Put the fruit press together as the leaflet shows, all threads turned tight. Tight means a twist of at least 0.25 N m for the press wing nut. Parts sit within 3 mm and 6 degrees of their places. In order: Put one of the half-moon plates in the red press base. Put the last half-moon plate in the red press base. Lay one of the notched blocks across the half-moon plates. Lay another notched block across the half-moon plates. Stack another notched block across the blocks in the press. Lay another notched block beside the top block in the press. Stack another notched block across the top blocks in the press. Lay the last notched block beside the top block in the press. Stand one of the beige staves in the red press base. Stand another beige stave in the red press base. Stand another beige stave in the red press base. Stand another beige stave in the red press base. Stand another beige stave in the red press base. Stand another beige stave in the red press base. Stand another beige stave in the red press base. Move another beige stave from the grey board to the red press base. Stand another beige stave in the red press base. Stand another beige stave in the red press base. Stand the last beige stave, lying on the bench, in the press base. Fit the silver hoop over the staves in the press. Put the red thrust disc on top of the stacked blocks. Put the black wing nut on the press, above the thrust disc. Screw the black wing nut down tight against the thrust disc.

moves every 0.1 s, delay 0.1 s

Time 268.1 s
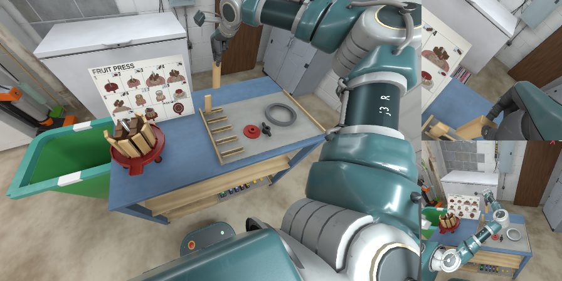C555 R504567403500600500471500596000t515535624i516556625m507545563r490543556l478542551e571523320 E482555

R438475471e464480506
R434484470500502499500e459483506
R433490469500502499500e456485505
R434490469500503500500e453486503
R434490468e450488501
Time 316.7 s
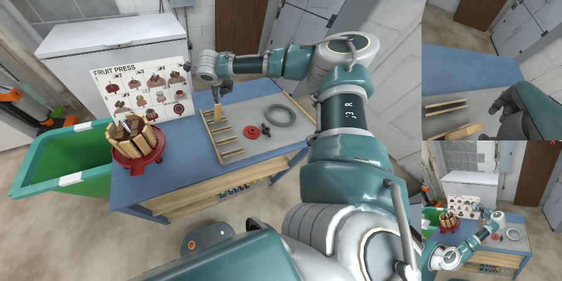C555 R510603387506600497547500588020t515522624i515571626m506543574r490540566l478540558e568536325 E482555

R502498498501469507500e535505482
R502499499500469507500
R502500499500470507500
R502503499499475506500
R502505499499481505500
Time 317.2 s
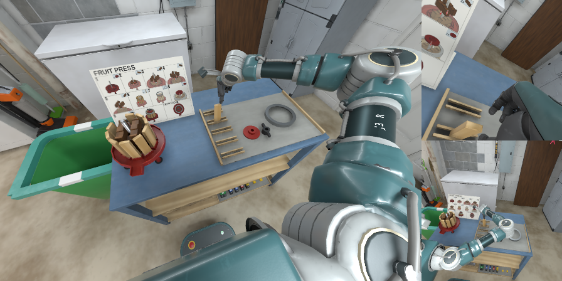C555 R510603387494600499487501599020t515522624i515571626m506543574r490540566l478539559e584539317 E482555

R500503500500490503500
R500501499500496501500
R499499498
hold
hold
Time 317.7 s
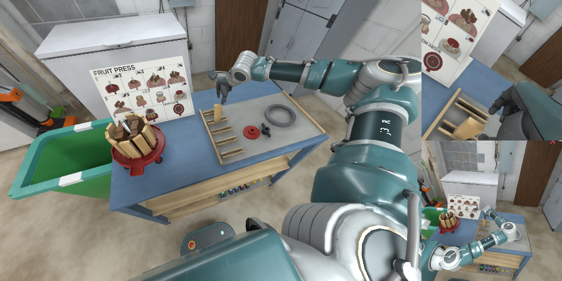C555 R511604387491600497470500595020t515522624i515571626m506543574r490540566l478539559e588541315 E482555

hold
hold
R499499500
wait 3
R500507498500501500500t500503500i500496499e500509500
R500515497i501494499l501500500e499511501
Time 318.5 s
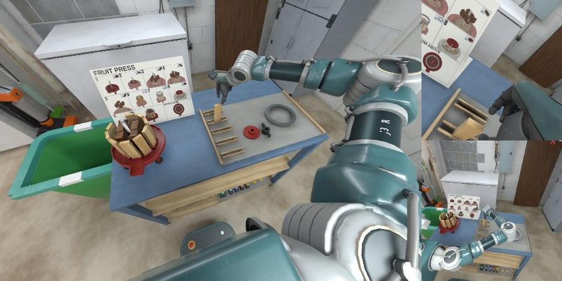C555 R511604387491599497470500595020t515522624i515571626m506543574r490540566l478539559e587541315 E482555

R500519497t501511498i501487497m500500498r500500498l501500499
R499515498t500501500i500499500m500501500r499500500l501500500
R499510498t501508498i501494498m500500499r500500499l500500499
Rt500497501i499505501m500500502r500500501l500500501
Rm500500501
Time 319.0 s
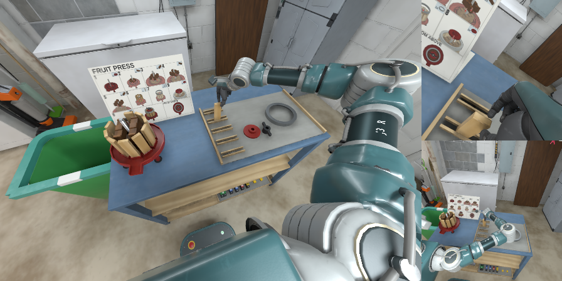C555 R511609387491599496471501596010t515529624i516564624m506544573r490540566l479539559e587543315 E482555

R499500498t500498501i499503501
Rt500504501i500498501
Rt500505500
R499499499t500505500i500496500
Rt499506500i500494500
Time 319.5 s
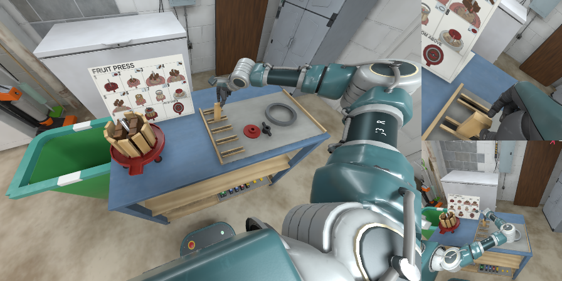C555 R511609387490599497471501596009t515531625i515565626m506543574r490540566l479539560e587543315 E482555

Ri500494500
Rt500505500i501495500
Rt500502499i500498499
Rt502511496i502489496m500500499r500500498l500500499
Rt502520492i503480492m500500497r500500497l500500497
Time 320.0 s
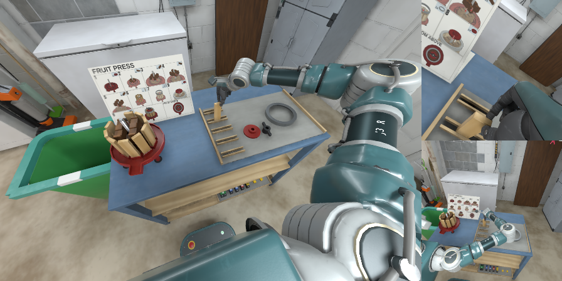C555 R511609387490599497471501596001t515535625i516560626m506544574r490540566l479539560e587543315 E482555

Rt503526489i505475489l501500497
Rm500500497r500500497
Rm500500497r500500497l501501498
Rm500500497l501500498
Rm500500497r500500497l500500498
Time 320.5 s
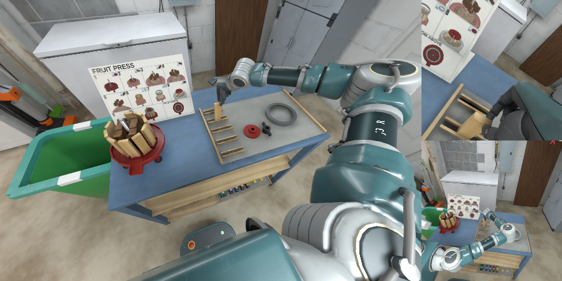C555 R511609387490599497471501596000t515537624i516558625m506544570r490540562l479539556e587543315 E482555

R500497498m500500497l500500498
R500486498
R497473498m500500497r500501497l500501498
R488462496501499500500
R477459493500497500500m500500497l500501498
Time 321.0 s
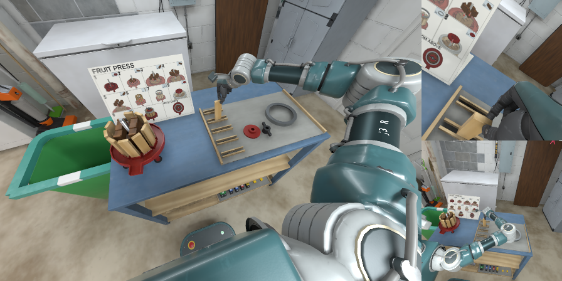C555 R511604387490599497471500596000t515537624i516558625m506544566r490540559l479540553e587541315 E482555

R459462489500494500500e480481511
R445468485500492500500m500501498r499501499l500501499
R437471482500492500500
R436472481500492500500
R437471481500491500500r500502499e457483516
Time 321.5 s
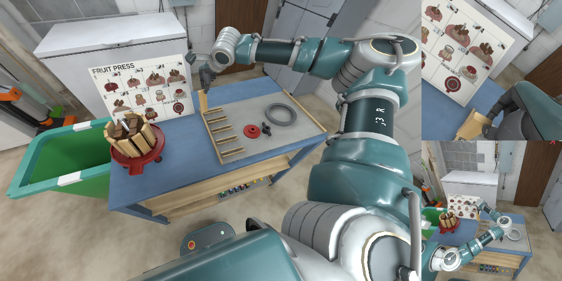C555 R490587381491599496461500592000t515537624i516558625m506545563r490542556l478541551e577533321 E482555

R437471481500491500500e456482513
R437471482500491500500e453484511
R437472482500491500500e451487509
R437471482500492501500e449487506
R437471481501492501500e448488503
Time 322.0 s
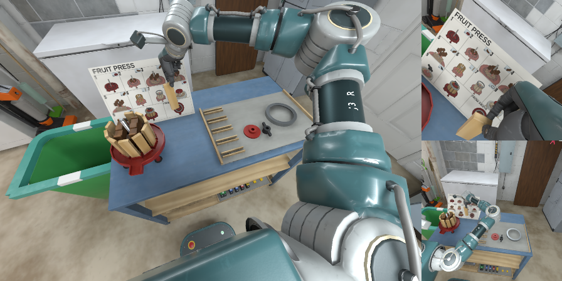C555 R458573373492599494447501585000t515537624i516558625m506545563r490543556l478542551e553525327 E482555

R437472481501491500500e445491500
R437472481500491500500e443492496
R436474481500491501500e440493492
R437478482501492501500
R442495483501492501500
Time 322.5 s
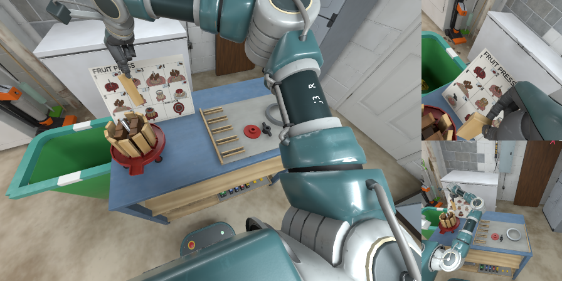C555 R429560365493599493436501577000t515537624i516558625m506545563r490543556l478542551e525519326 E482555

R450516485500493500500
R467537490500495500500
R483549494e488522502
R496555497
R500554498
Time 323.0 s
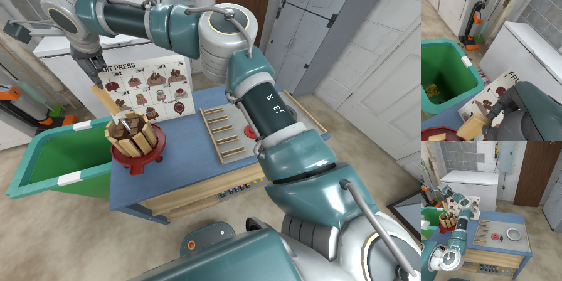C555 R405569359494599492427501569000t515537624i516558625m506545563r490543556l478542551e506526324 E482555

R501547499
R500535498
R500519498
hold
R500500499
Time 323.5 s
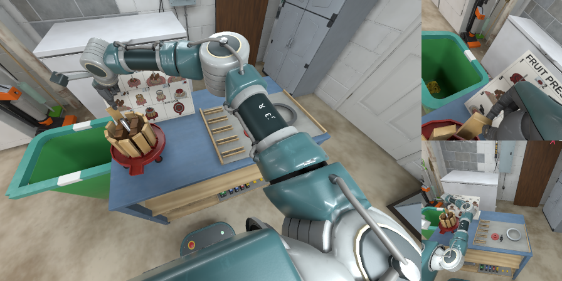C555 R404590358493599492427500569000t515537624i516558625m506545563r490543556l478542551e506536326 E482555

hold
R501500498
R505504493500502502500e508496502
R509508488500503503500e514496504
R509511490500503502500
R504511494t505524489
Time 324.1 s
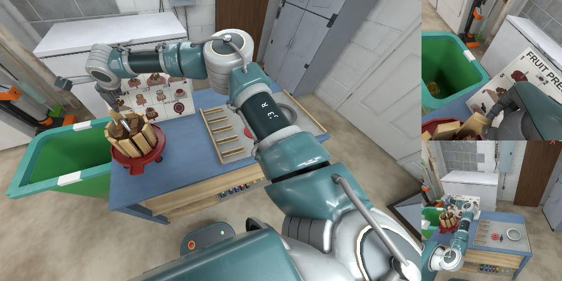C555 R406591357491599492429499570000t515537624i516558625m506545563r490543556l478542551e510535327 E482555

R501513498
R499512498
R500508498
hold
hold
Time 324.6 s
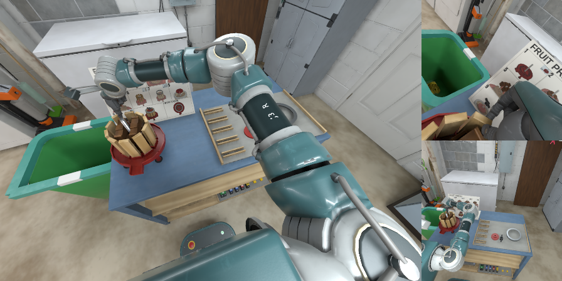C555 R407597355490599492430498571000t515537624i516558625m506545563r490543556l478542551e510537328 E482555

hold
R499501499t502518493i503482492
R499502500t501506498i501494498
Rt500499500i500501500
R500497499t500499500i500501500
R500484498t501498500i500501500
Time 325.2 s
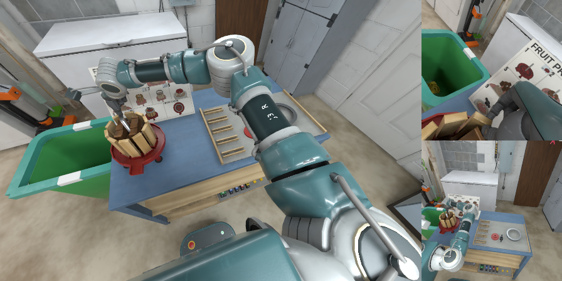C555 R407598356490599492430499571001t515536624i516559625m506545563r490543556l478542551e510538328 E482555

R500469498t501498500i500502500
R500462499t500498500e501482497
R500465499t500497500m500500502r500499502l500499501e500482496
R499477499m500499506r500498506l501498505e499490497
R499491498500500500500t500498500m500499504r500498504l500499504
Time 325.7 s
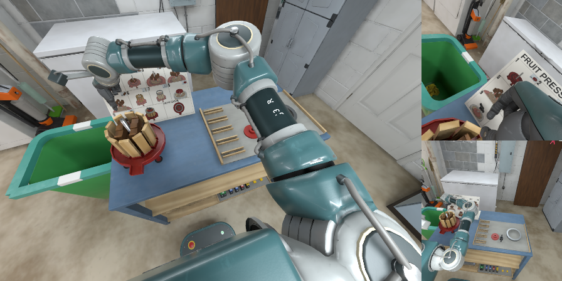C555 R407585356490599493430498571006t516533624i516562626m506545563r490543556l478541551e511531327 E482555

Ri500501500m500499507r500497504l500499503
Rm500501504r500498504l500500502
Rm500501504
Rm500500502l501500502
Rm500499503r500500502l501500502
